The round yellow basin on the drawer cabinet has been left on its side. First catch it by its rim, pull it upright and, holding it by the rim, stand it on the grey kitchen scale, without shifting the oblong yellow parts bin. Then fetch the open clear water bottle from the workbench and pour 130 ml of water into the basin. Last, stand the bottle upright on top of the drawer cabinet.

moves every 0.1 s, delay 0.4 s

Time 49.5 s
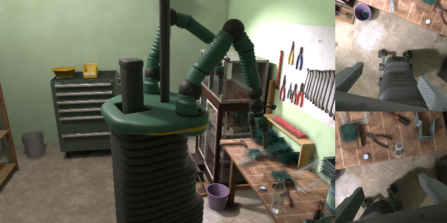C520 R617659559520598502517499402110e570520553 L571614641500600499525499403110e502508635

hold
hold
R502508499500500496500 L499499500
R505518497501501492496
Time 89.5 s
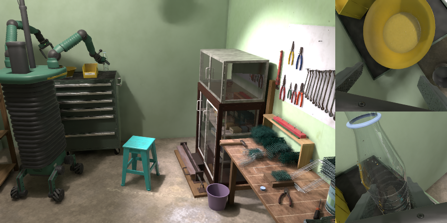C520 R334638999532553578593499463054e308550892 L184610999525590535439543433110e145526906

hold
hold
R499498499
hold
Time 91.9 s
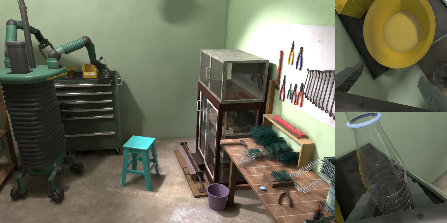C520 R334654999532553579593499463054e313563895 L183611999525590535439543433110e145526906

hold
hold
hold
hold
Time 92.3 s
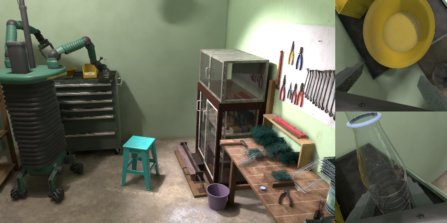C520 R334655999532553579593499463054e313563895 L183611999525590535439543433110e145526906

R499498499500500500497
R499498499500500500540
R499498498500500500540
R499498498500500500536
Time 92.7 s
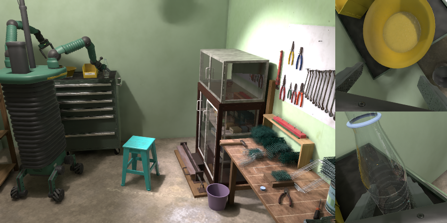C520 R334655999532553579593499463054e313563895 L183611999525590535439543433110e145526906

hold
hold
hold
hold
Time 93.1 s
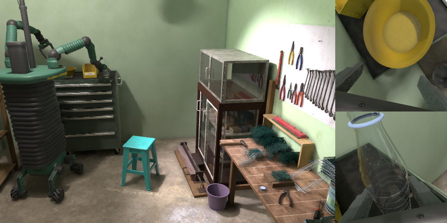C520 R334655999532553579593499463077e313563895 L183611999525590535439543433110e145526906

R497495497
R496492492
R494487487
R492482482501500500503
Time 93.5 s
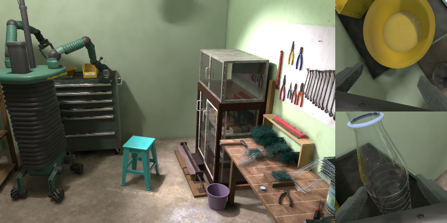C520 R334655999532553578593499463099e313563895 L183611999525590535439543433110e145526906

R491479479
R491477478
R490474479
R490472479499500500506
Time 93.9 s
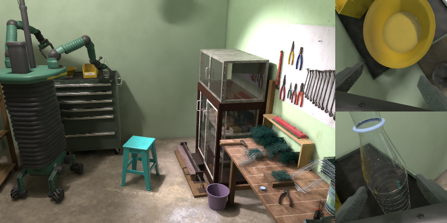C520 R333652999532553579593499463099e313560893 L183611999525590535439543433110e145526906

R490471478
R490470478500500500500
R491473481e490478482
R494479485
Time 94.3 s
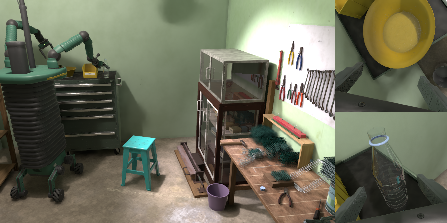C520 R329643993532552579593499463102e311549886 L183611999525590535439543433110e145526906

R496487491
R498494497
hold
hold
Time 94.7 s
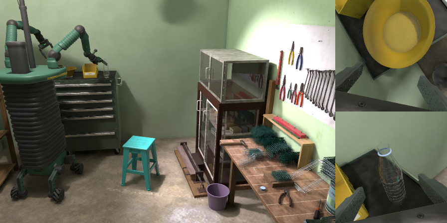C520 R325631984532553579593499462108e306537878 L183611999525590535439543433110e145526906

hold
hold
hold
R498497499
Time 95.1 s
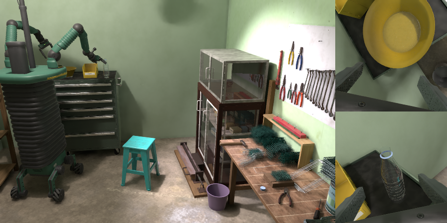C520 R325628982532553579593499463108e305534875 L183611999525590535439543433110e145526906

R498497499
hold
hold
hold
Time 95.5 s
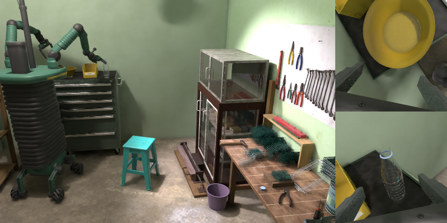C520 R325628982532553579593499463108e305534875 L183611999525590535439543433110e145526906

hold
hold
hold
hold
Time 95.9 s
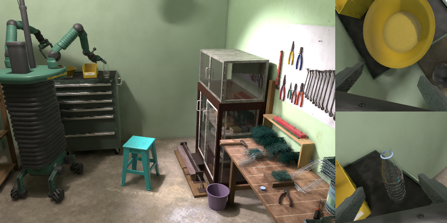C520 R324628982532553579593499463108e304534875 L183611999525590535439543433110e145526906

hold
hold
hold
hold
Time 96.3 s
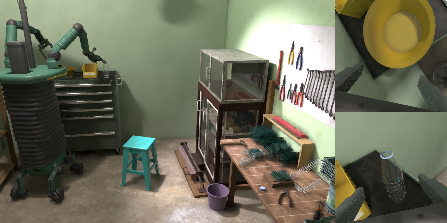C520 R324628982532553579593499463108e304534875 L183611999525590535439543433110e145526906

hold
hold
hold
hold
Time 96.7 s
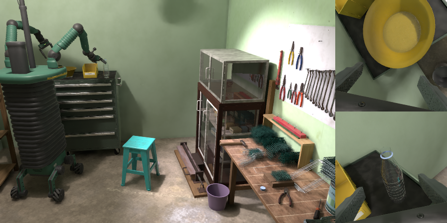C520 R324628982532553579593499463108e304534875 L183611999525590535439543433110e145526906

hold
hold
hold
hold
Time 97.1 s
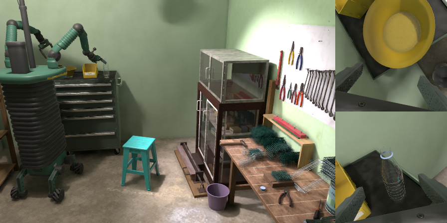C520 R324628982532553579593499463108e304534875 L183611999525590535439543433110e145526906

hold
hold
hold
hold
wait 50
done
